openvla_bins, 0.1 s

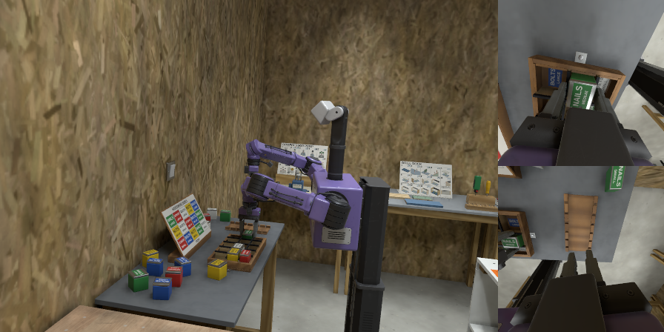R 17 114 2188, -5 99 16, -2 -16 99, 20. L -3 314 1961, -5 99 16, 97 8 -21, 54. Base. Camera 682, 5 -99 -16

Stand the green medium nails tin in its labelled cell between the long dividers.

128 128 128 128 128 128 55 128 125 128 128 128 128 162 128 128 128
